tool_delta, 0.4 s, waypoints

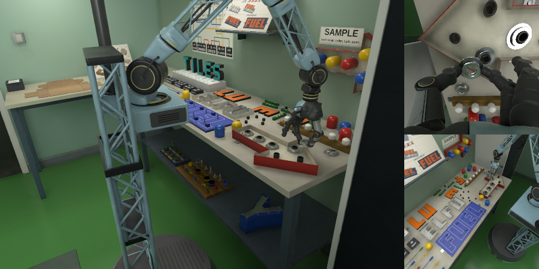R 418 536 1084, 0 100 0, -46 0 89, 41, tips 0 -34 176, 30 95 176, 0 31 178, -30 95 176. Camera 630, -2 42 91, 100 4 0

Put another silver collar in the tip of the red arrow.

R559460503500500490485t500508498i500500500m500487496r500500500
